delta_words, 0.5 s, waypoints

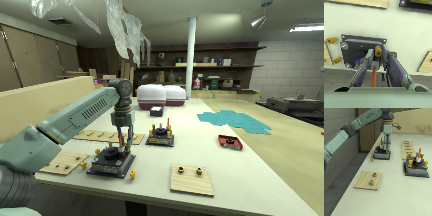R -161 286 425, 0 100 0, 100 0 -5, 23. Base. Camera 376, 0 28 96, 100 0 0

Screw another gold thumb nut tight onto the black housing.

R left 1 up 21 tipaway 0 B500500500
